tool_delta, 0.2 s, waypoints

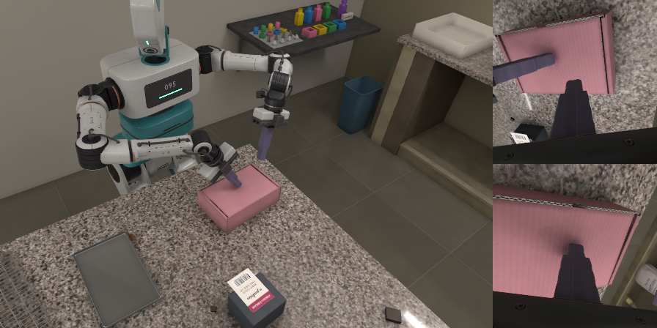R 27 955 957, 46 86 23, 62 -49 61, 0. L 105 863 1002, -16 93 -34, 75 33 57, 0. Base. Camera 1044, 4 67 74, 100 -6 0

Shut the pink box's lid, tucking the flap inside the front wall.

R491507476503499494515 L500500500500499500500 B500500500
